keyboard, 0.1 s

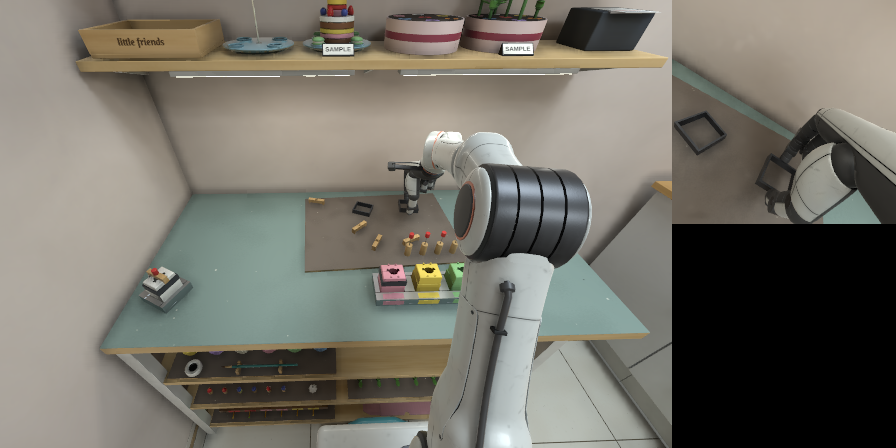R 242 565 750, 0 100 1, 7 -1 100, 27, tips 21 32 176, 22 99 178, 9 62 93, -14 58 84, -30 59 75. Base. Camera 621, 0 66 75, 100 0 0

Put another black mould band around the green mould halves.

> d5 r14 s20 x15
